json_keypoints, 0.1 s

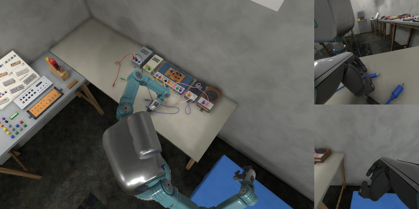R 521 -349 261, -1 50 -86, 100 2 0, 9, tips 17 30 107, 18 64 108, 6 43 74. L 248 391 12, -31 39 -87, 78 63 0, 9, tips 18 -30 106, 18 -64 108, 7 -43 74. Base. Camera 36 -300 1527, 17 41 -90, 89 -45 -3
{"right": {"points": [522.0, -409.4, 364.8, 506.2, -349.3, 261.2, 535.3, -348.6, 261.2], "thumb": [17.4, 29.6, 106.6], "index": [17.8, 64.4, 107.6], "middle": [5.9, 43.1, 74.3]}, "left": {"points": [285.3, 344.4, 115.9, 259.0, 400.4, 12.1, 236.5, 382.3, 12.0], "thumb": [17.7, -29.9, 106.3], "index": [17.8, -64.2, 107.6], "middle": [6.7, -43.2, 74.1]}, "base": [0.0, 0.0, 0.000]}

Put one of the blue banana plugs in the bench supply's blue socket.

{"right": {"points": [522.1, -409.4, 364.8, 506.4, -349.3, 261.2, 535.4, -348.7, 261.2], "thumb": [17.3, 29.8, 106.6], "index": [17.7, 64.0, 107.5], "middle": [5.8, 43.2, 74.4]}, "left": {"points": [281.9, 349.2, 102.9, 255.9, 405.3, -1.0, 233.2, 387.1, -1.0], "thumb": [17.4, -30.0, 106.3], "index": [18.0, -64.6, 107.5], "middle": [6.7, -43.2, 73.6]}}
